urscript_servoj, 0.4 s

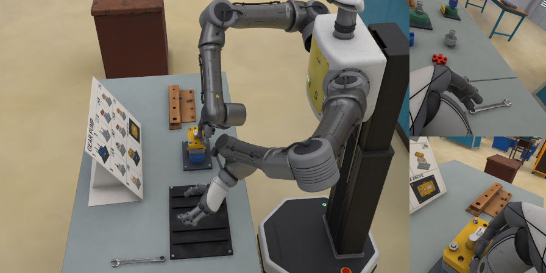R joints 110 9 -111 89 -91 86 4, 529 40 115, 34 6 -94, 20 -98 1, 0, tips 18 38 122, 19 63 125, 7 47 80, -11 43 71. L joints 81 83 -100 127 -153 72 7, 596 383 157, 76 -27 -59, -18 -96 21, 68, tips 12 -9 134, 26 -93 135, 7 -93 135, -11 -44 71. Torso joints 765. Base. Camera 554 1336 1279, -2 -75 -66, -100 6 -3
servoj([1.9204, 0.1581, -1.9456, 1.5609, -1.5963, 1.5072, 0.0637]) # right
rq_move(254) # right
set_thumb([0.018, 0.038, 0.122]) # right
set_index([0.019, 0.063, 0.125]) # right
set_middle([0.007, 0.047, 0.080]) # right
set_ring([-0.011, 0.043, 0.071]) # right
servoj([1.4120, 1.4404, -1.7409, 2.2107, -2.6782, 1.2565, 0.1305]) # left
rq_move(89) # left
set_thumb([0.012, -0.009, 0.134]) # left
set_index([0.026, -0.093, 0.135]) # left
set_middle([0.007, -0.093, 0.135]) # left
set_ring([-0.011, -0.044, 0.071]) # left
set_torso([0.765])
set_base([0.000, 0.000, 0.0000])

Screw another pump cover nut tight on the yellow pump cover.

servoj([1.8406, 0.1013, -1.9288, 1.2877, -1.3512, 1.6768, 0.2474]) # right
rq_move(255) # right
set_thumb([0.018, 0.043, 0.121]) # right
set_index([0.019, 0.058, 0.122]) # right
set_middle([0.007, 0.047, 0.077]) # right
set_ring([-0.011, 0.043, 0.068]) # right
servoj([1.4133, 1.4404, -1.7407, 2.2081, -2.6752, 1.2547, 0.1281]) # left
rq_move(88) # left
set_thumb([0.011, -0.008, 0.134]) # left
set_ring([-0.011, -0.043, 0.071]) # left
set_base([0.000, 0.000, -0.0001])
